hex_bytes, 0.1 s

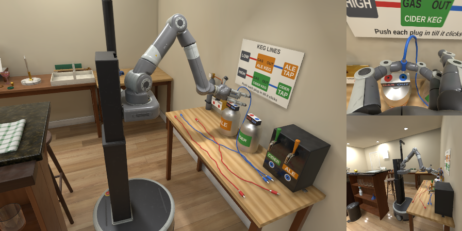R 455 537 1349, 90 28 34, 35 1 -94, 7, tips 0 -17 157, 30 94 177, 0 13 160, -30 95 177. Base. Camera 1610, 2 47 88, 100 -4 0

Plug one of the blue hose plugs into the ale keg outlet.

7C280C8368188077F7FFF8007E78188008008008008338338007E87FF800800800
